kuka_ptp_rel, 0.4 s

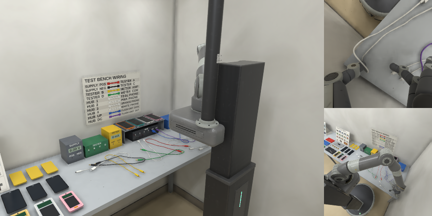R joints 48 63 -20 96 -125 -36 49, 320 -477 35, 5 5 -100, 74 67 7, 63, tips 0 -44 170, 30 125 157, 0 42 172, -30 124 157. Torso joints 878. Base. Camera -559 854 721, 71 -64 -30, -67 -74 1

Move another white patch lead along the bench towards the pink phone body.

PTP_REL {A1 -1.08, A2 -2.76, A3 -1.46, A4 1.52, A5 -0.21, A6 -1.94, A7 1.15}
GRIP(63.4)
